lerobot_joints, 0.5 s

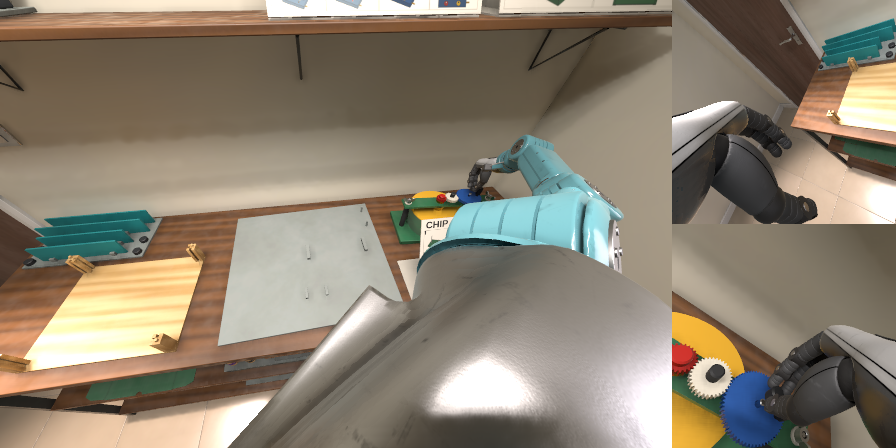R joints -37 61 59 44 75 -49 -20, 125 -854 210, 0 0 -100, 62 -79 0, 7, tips 15 37 125, 24 59 126, 6 59 125. L joints 47 71 -14 122 65 -102 45, 412 401 463, 0 0 -100, -97 -26 0, 60, tips 15 -9 125, 23 -84 126, 7 -85 126. Torso joints 497. Base. Head -49 48. Camera 74 -59 703, 45 -51 -74, -75 -66 0
{"right_j1.pos": -37.5, "right_j2.pos": 61.3, "right_j3.pos": 58.7, "right_j4.pos": 44.1, "right_j5.pos": 75.3, "right_j6.pos": -49.4, "right_j7.pos": -19.9, "right_grip.pos": 8, "right_thumb_x.pos": 15.2, "right_thumb_y.pos": 37.1, "right_thumb_z.pos": 124.5, "right_index_x.pos": 24.0, "right_index_y.pos": 59.4, "right_index_z.pos": 125.9, "right_middle_x.pos": 6.5, "right_middle_y.pos": 59.5, "right_middle_z.pos": 125.2, "left_j1.pos": 47.4, "left_j2.pos": 70.9, "left_j3.pos": -13.9, "left_j4.pos": 121.6, "left_j5.pos": 64.6, "left_j6.pos": -101.9, "left_j7.pos": 45.2, "left_grip.pos": 63, "left_thumb_x.pos": 15.1, "left_thumb_y.pos": -9.1, "left_thumb_z.pos": 124.5, "left_index_x.pos": 23.4, "left_index_y.pos": -83.8, "left_index_z.pos": 125.5, "left_middle_x.pos": 6.5, "left_middle_y.pos": -84.6, "left_middle_z.pos": 125.6, "t1.pos": 497.2, "forward.pos": 0.0, "left.pos": 0.0, "turn_left.pos": 0.0, "pan.pos": -48.6, "tilt.pos": 47.6}

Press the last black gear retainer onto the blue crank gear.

{"right_j1.pos": -34.4, "right_j2.pos": 61.2, "right_j3.pos": 56.4, "right_j4.pos": 41.2, "right_j5.pos": 76.3, "right_j6.pos": -48.3, "right_j7.pos": -23.1, "right_grip.pos": 0, "right_thumb_x.pos": 16.0, "right_thumb_y.pos": 48.6, "right_thumb_z.pos": 121.2, "right_index_x.pos": 22.5, "right_index_y.pos": 52.1, "right_index_z.pos": 123.6, "right_middle_x.pos": 6.5, "right_middle_y.pos": 54.5, "right_middle_z.pos": 122.2, "left_j1.pos": 47.3, "left_j2.pos": 70.9, "left_j3.pos": -13.9, "left_j4.pos": 121.6, "left_j5.pos": 64.7, "left_j6.pos": -101.8, "left_j7.pos": 45.2, "left_grip.pos": 63, "left_thumb_x.pos": 15.2, "left_thumb_y.pos": -9.1, "left_thumb_z.pos": 124.5, "left_index_x.pos": 23.4, "left_index_y.pos": -83.5, "left_index_z.pos": 125.5, "left_middle_x.pos": 6.6, "left_middle_y.pos": -84.8, "left_middle_z.pos": 125.6, "t1.pos": 497.2, "forward.pos": 0.0, "left.pos": 0.0, "turn_left.pos": 0.0, "pan.pos": -48.6, "tilt.pos": 47.6}
